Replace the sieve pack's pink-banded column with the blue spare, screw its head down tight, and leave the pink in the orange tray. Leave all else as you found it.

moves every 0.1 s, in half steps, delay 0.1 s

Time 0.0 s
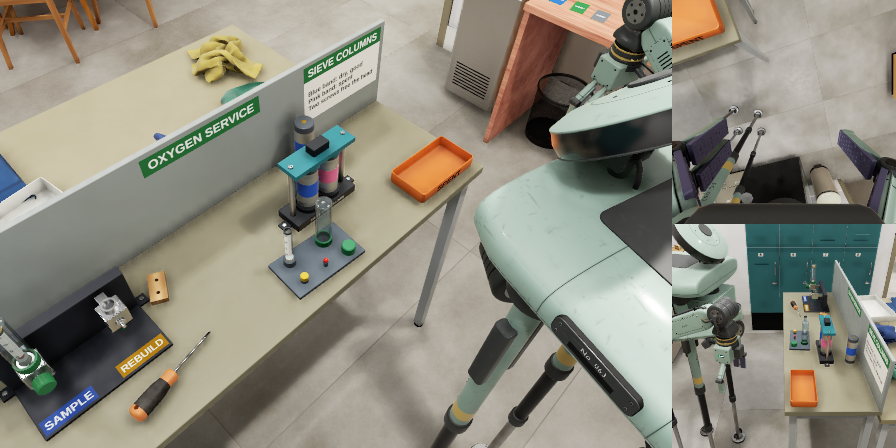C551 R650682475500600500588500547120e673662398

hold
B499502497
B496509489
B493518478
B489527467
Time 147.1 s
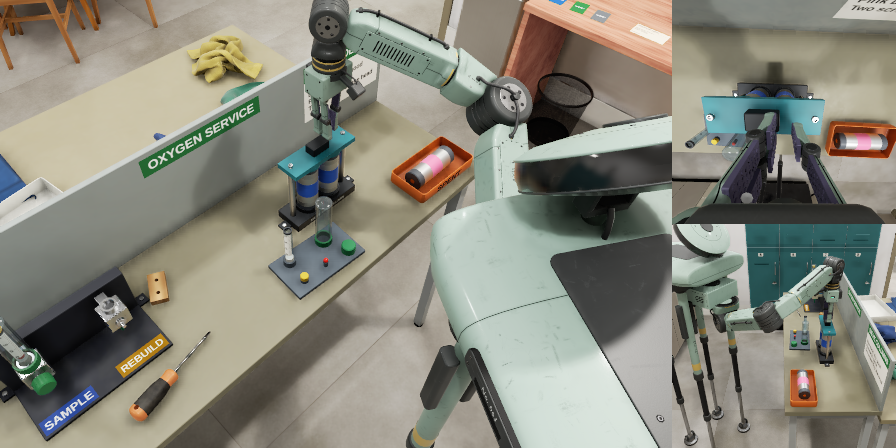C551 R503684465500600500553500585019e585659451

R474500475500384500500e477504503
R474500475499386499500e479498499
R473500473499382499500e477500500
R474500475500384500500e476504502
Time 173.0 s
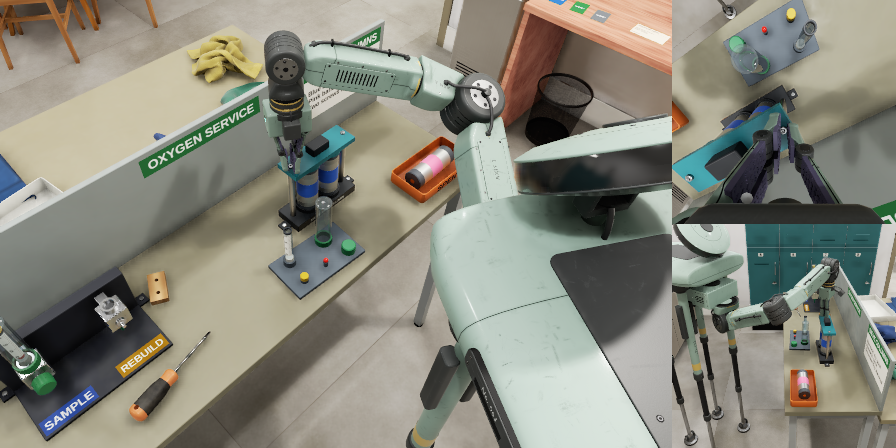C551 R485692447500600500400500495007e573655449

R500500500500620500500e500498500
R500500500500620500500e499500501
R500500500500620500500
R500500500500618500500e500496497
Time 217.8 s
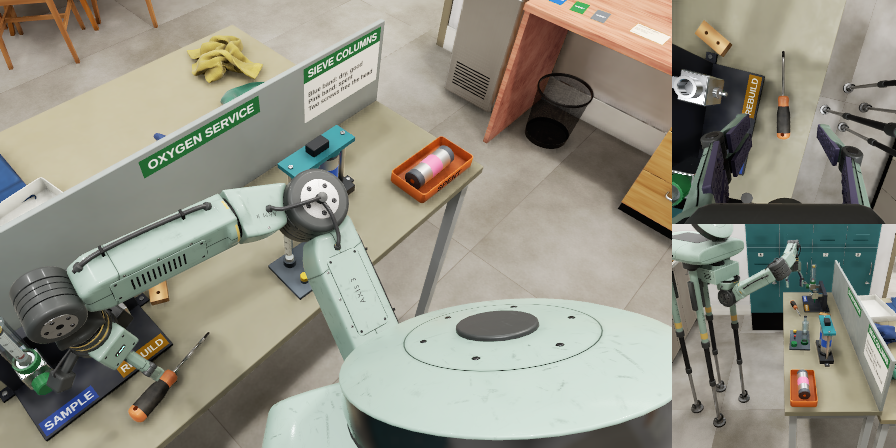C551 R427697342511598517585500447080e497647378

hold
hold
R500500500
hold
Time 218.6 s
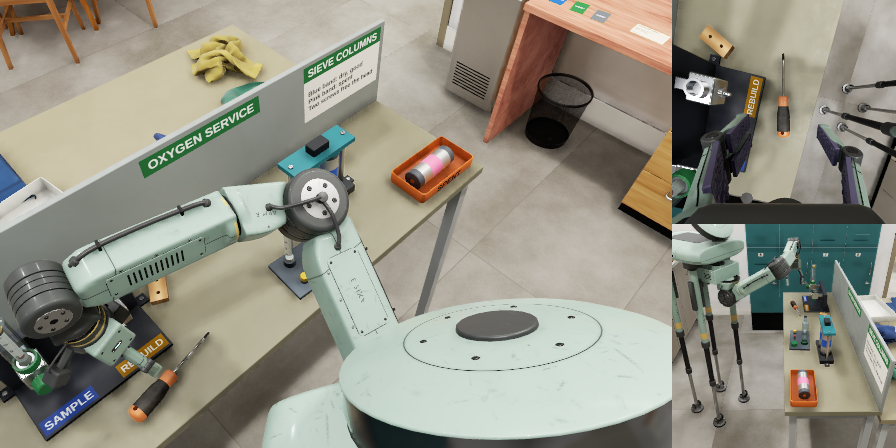C551 R427696342511598517585500447080e497647378

hold
hold
hold
hold
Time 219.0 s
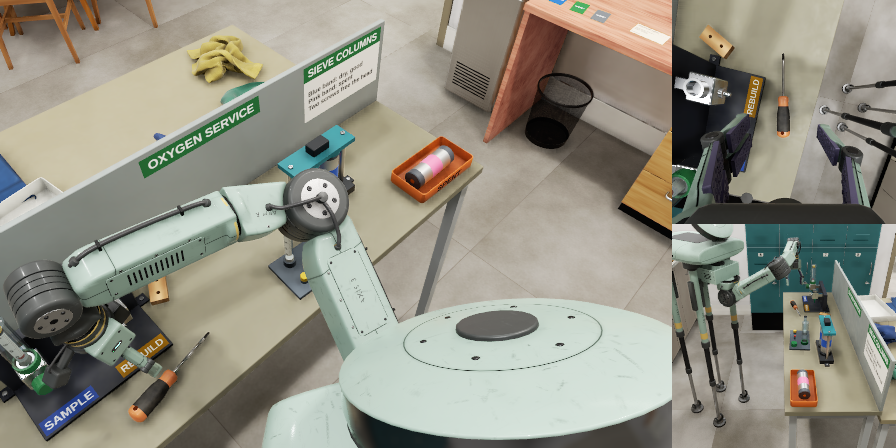C551 R427696342511598517585500447080e497647378

done
